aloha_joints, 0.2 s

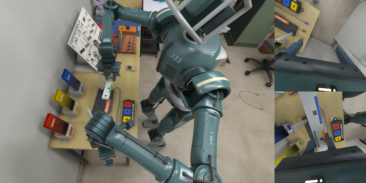R joints 92 33 -92 114 -89 88 11, 387 -88 209, -1 0 -100, -94 35 1, 34. L joints 100 60 -84 102 98 -104 43, 445 307 313, -1 1 -100, 0 100 1, 110. Torso joints 463. Base. Camera 409 456 906, -18 -51 -84, -97 24 6
[1.753, 1.048, -1.474, 1.774, 1.711, -1.814, 0.743, 1.00, 1.603, 0.579, -1.605, 1.989, -1.548, 1.543, 0.199, 0.31, 0.463, 0.000, 0.000, 0.000]

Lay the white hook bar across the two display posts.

[1.753, 1.048, -1.473, 1.775, 1.712, -1.814, 0.744, 1.00, 1.639, 0.437, -1.564, 1.863, -1.502, 1.579, 0.207, 0.00, 0.464, 0.000, 0.000, 0.000]
